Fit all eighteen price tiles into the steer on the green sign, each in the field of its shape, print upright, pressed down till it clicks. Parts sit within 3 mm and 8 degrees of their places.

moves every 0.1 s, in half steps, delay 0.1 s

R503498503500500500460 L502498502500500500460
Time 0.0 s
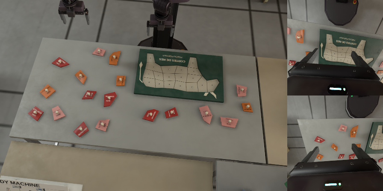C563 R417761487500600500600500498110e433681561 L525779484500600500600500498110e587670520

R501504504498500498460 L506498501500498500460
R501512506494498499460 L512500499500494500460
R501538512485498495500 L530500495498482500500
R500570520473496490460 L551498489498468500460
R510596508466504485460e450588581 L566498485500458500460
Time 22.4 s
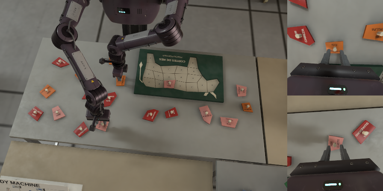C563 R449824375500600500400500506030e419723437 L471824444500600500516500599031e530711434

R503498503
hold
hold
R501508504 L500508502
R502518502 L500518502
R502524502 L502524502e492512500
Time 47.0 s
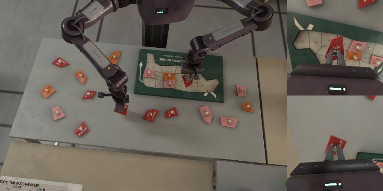C563 R478817395500600500491500600012e427720443 L569816441500600500400500500013e630715459

R612498559500494500500e553500464 L611498567
R612498559500494500500e565506461 L611498567
R612498561e569506460 L607500564
R612498559500496500500e578508462 L600500562e557524637
R610500560500494498500e586508464 L581500552e538528623
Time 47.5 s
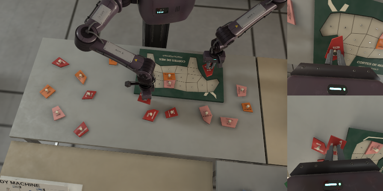C563 R509817411500600500486500599012e442721433 L600816459499600500400499500013e655716491

R610502560502494498500e596492470 L560500540
R609502558502496500500e605492475 L535496521
R607508556500496500500e607510482 L516498509
R602510555500494500500e605518491 L505498503
R598508552500494498500e598514499
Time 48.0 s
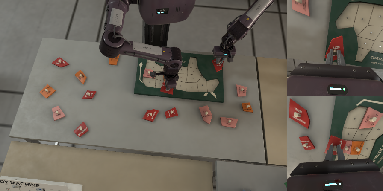C563 R540819426499600500481500598012e469722426 L612816466500600500400500500013e661722514

R580506546
R559506536500498498500 L497498503
R533504519
R514502509
hold
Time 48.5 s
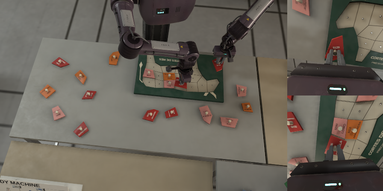C563 R557821435500600500478500598012e488725427 L612816466500600500400500500013e661722514

hold
hold
hold
hold
hold
R496498499 L496498501
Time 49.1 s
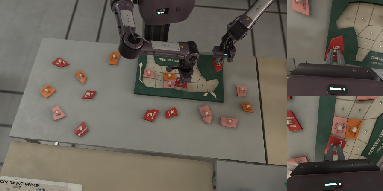C563 R557821435500600500478500598012e489725427 L612816466500600500400500500013e661722514

R495498497
L496498501
hold
hold
R497508503
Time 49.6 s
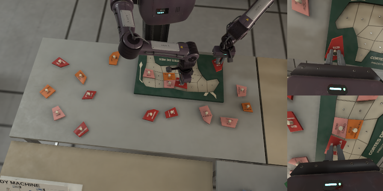C563 R557821435500600500479500598012e488725427 L611816466500600500400500500013e661721513

R497518503500498500500
R498522502
R498518502
R497512503
hold
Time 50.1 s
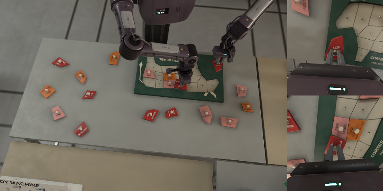C563 R557825435500600500478500597012e489728427 L611816466500600500400500500013e661722513

R498500500
hold
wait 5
R498500502
R498502502
R498506502
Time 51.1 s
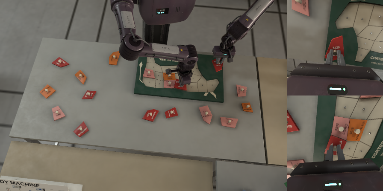C563 R557826435500600500478500597012e489728427 L611816466500600500400500500013e661722513

R498508502
R498512502
R498516502
R497518503
R497524503
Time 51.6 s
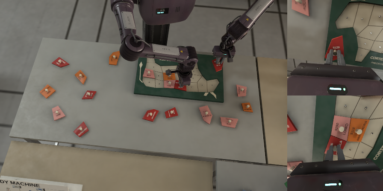C563 R557829435500600500478500597012e490730427 L611816466500600500400500500013e661721513

R497526503
R497520503500500502500
R497506503
R497496503
R497494503
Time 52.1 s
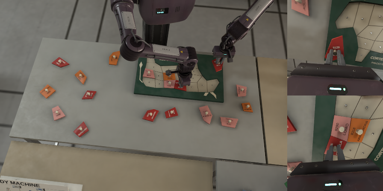C563 R557830435500600500478500597012e490731427 L612816466500600500400500500013e661722513

hold
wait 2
R498494502500500500518
R498496502
hold
hold
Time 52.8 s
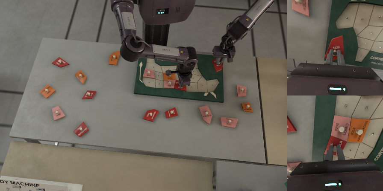C563 R557830435500600500478500597012e490731427 L611816466500600500400500500013e661722513

hold
R496496501
R496480501e502486500
R496462501e500474498
R491458496500506500500e493474495
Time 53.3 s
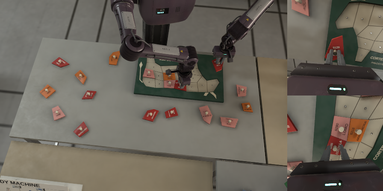C563 R557827435500600500478500597030e490729427 L611816466500600500400500500013e661721513

R482462484500514500500e483468496 L498500500e499500494
R458468460500530500500e464464494 L493504487500504500500e496492472
R436478434500546500500e439476493 L486510466500510500500e492488446
R420490417500558500500e425494494 L476516430500520500500e482486410
R413498411500564500500e424504499 L467512399498528498500e469484386
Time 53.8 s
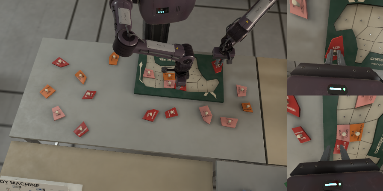C563 R549818427500600500500500600030e481721426 L610818462500600500400500503013e660720507

R413508411500566500500e431510503 L465508397498530500500e462482394
R413514413500566500500e439514503 L471506414500526500500e463490416
R418514418500564500500e450514507 L484502446498516500500e472496447
R421516423498560500500e462516506 L490500475498508500500e486498474
R435516437498548500500
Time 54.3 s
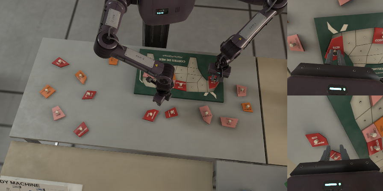C563 R525821402500600501558499581030e462723427 L603821438500600500403500526013e651717483

R452514451498536500500
R471510472500522500500
R487504487500510500500
hold
hold
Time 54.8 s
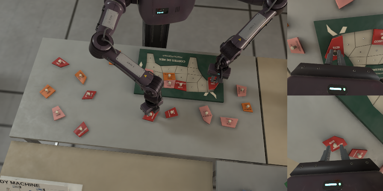C563 R514824390500600500580500560030e457726428 L603821437500600500404500527013e651717482

hold
hold
hold
hold
R498508502 L500508500
R499518504 L500518502
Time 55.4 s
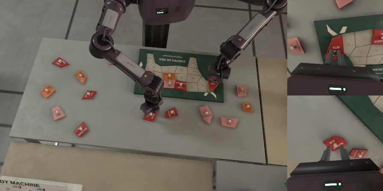C563 R514824390500600500580500560030e457726428 L603821437500600500404500527013e651717482

R497526505 L498522502
R497526505 L498518500
R498520502 L498510502
R498512502500502500470 L498504502
R498508502
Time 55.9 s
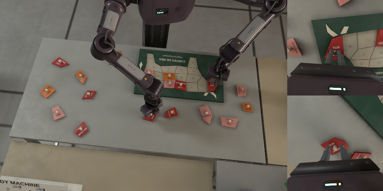C563 R514831390500600500580500560030e458729428 L603826437500600500404500527013e650719481

hold
hold
hold
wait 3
L498500502
L498502502
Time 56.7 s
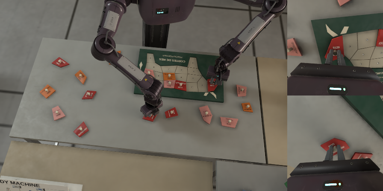C563 R514832390500600500580500560012e459730428 L603826437500600500404500527013e650719481

L498506502
L500510502
L500512502
L498514502
L498518502
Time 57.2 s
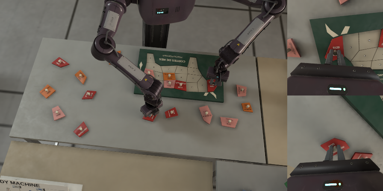C563 R514831390500600500580500560012e459730428 L603829437500600500404500527013e650720480

R498500502 L498526502
L498528502
L498520502
L498508502
L498498502
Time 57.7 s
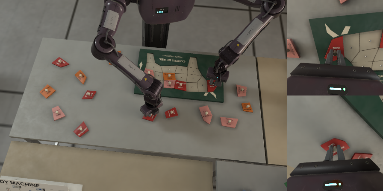C563 R514832390500600500580500560012e459730428 L603830437500600500404500527013e650721480

L498496502
hold
hold
R497486503 L497496503500500500518
R498474502498498500500 L497498503
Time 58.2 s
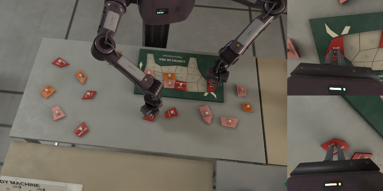C563 R514831390500600500580500560012e459730428 L603830437500600500404500527013e650721480

R500464508500494498500
R498458517500486500500e490472500 Le499500494
R495456534500466500500e484466502 L498498502
R495460552500446500500 L500494502
R496470564500432500500 L500478502
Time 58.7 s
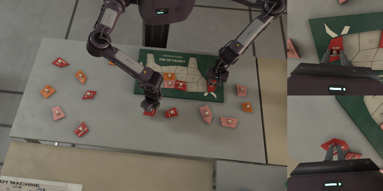C563 R514821395500600500567500574012e455724428 L603830438500600500404500527031e650721480

R495480571500426500500 L498462500
R496488573502426500500 L501458494
R495494571502426502500e489482505 L505462478
R495500571500424502500e495482503 L515470449
R495502571500424500500e493488504 L523478421
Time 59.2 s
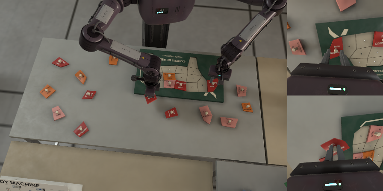C563 R513817414500600500503500600012e448718431 L604820434500600500404500527031e650717481

R496506573500424500500e497492503 L529486399
R495508571500426500500e500494500 L531494391e452498439
R495508569502428500500e502496500 L533504388e444504435
R496508564502432500500 L533512388e436512432
R496508554500444500500 L531518393
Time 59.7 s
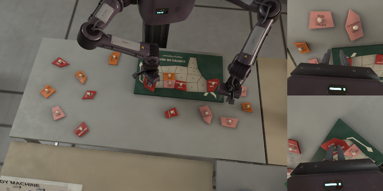C563 R512819433500600500437500578012e447715431 L612819405500600501404499527031e640716468

R497506542500458500500 L531518399
R499502525500476500500 L525514419
R499502513500490500500 L518514441
R499500506500496500500 L511508465
R499500504 L505504487
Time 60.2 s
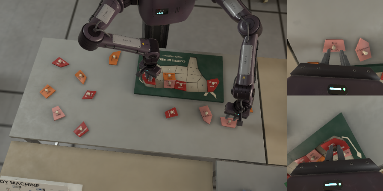C563 R512821441500600500418500557012e448716431 L619824382499600501404499527031e620724453

hold
hold
hold
hold
L498498502
hold
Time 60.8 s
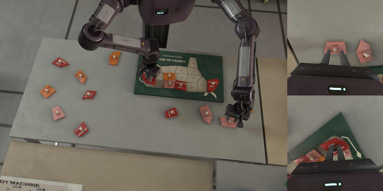C563 R512821441500600500418500557012e448716431 L620824380500600500404500527031e617726451

R500504502 L499504504
R500512500 L499512506
R500520500500498500500 L500520508
R500522502 L499524506
R500516502 L499522506
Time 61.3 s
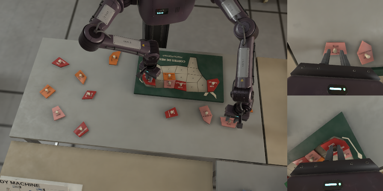C563 R512824441500600500418500557012e449717431 L620827381500600500404500527031e617727451

R500508502 L499516504
L499510504500500500470
L499504504
hold
hold
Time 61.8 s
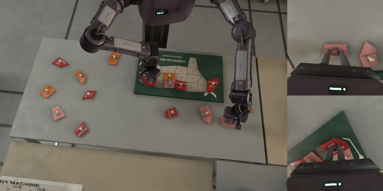C563 R512826441500600500417500556012e449719430 L620831381500600500404500527031e615731450

hold
hold
hold
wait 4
L500498508
R500500502
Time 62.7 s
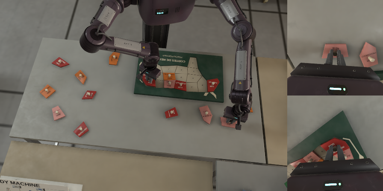C563 R512826441500600500417500556012e449719430 L620831381500600500404500527012e615731450

hold
hold
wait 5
R500502502
R500506502
R498510502
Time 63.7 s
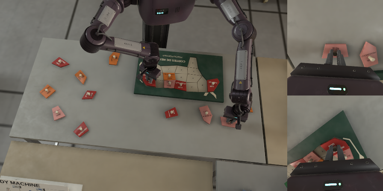C563 R512826441500600500417500556012e450719430 L620831381500600500404500527012e616730451

R498512502
R498514502
R500518502e509508496
R500524502e511512495
R500524502e507514496 L498498502
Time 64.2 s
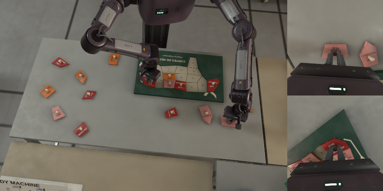C563 R512829441500600500417500556012e451721430 L620831381500600500404500527012e615730451

R500518502e504512499
R500508502e504504499
R498498502
R498496502
hold
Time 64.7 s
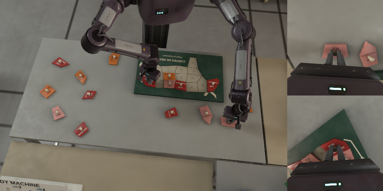C563 R512830441500600500417500556013e451721430 L620831381500600500404500527012e615731451

hold
R500496502500500500518 L499486504
R500498502 L497472507
L492462512
L485458524
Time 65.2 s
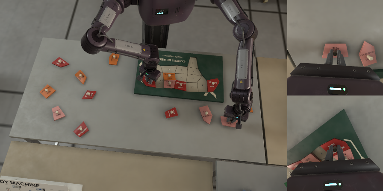C563 R512830441500600500417500556012e451721430 L619829381500600500404500527012e617728451

L463458545500498500500
R498494502 L441460566500496500500
R498478502 L424468581500494500500
R498464500 L417478588
R493460495500502500500 L413488589502496500500
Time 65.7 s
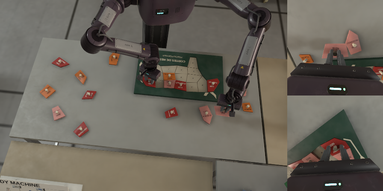C563 R512827441500600500417500556030e450719430 L607818394500600499403500524012e631718459

R480464486500506500500 L415496589502494502500
R455470465500512500500 L415500589500494502500
R429476446500518500500e429478538 L415500589500494500500
R411484434500522500500 L414500591502496500500
R406490427500526500500 L413500589502496500500
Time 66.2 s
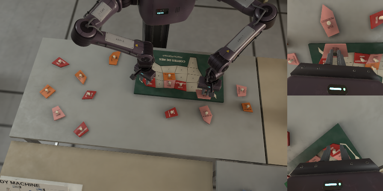C563 R503818433500600500423500563030e438713436 L585817418500600499402500519012e636718463

R403496425500526500500e437516547 L415500589500494500500
R403498423500526500500e448520542 L418502590500494500500
R403500423500526502500 L415506589500496502500e451508466
R405498425498526500500 L417508588500496502500e434496459
R405498425498526500500 L423508585500494500500e432500460
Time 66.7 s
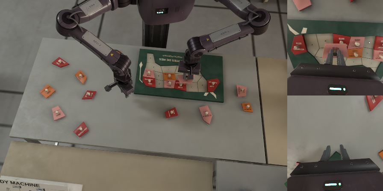C563 R476817412500600501440500580030e421716449 L561818443500600499401500515012e627721457

R405498425498524502500 L428508582e424516464
R407502424500524502500 L439508567500496502500e428502471
R407504424500526500500 L457506548e442490480
R407506424498526500500 L475502528
R408514426498526502500e526526470 L489504517
